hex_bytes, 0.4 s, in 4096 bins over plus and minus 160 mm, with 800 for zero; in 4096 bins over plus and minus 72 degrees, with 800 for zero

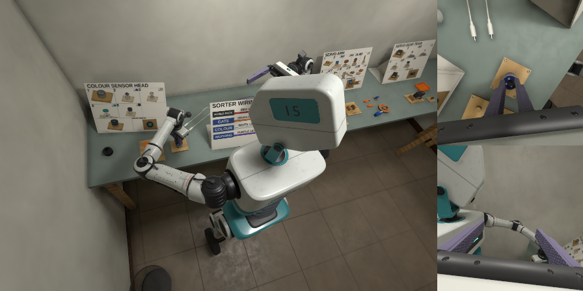R 234 629 631, -79 7 -61, -60 8 79, 128. L -131 1112 652, 1 100 1, 78 0 -63, 23. Base. Camera 1165, 8 86 50, 100 -10 0

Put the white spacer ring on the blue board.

80080080080080080000091073661783F86074298E800800800
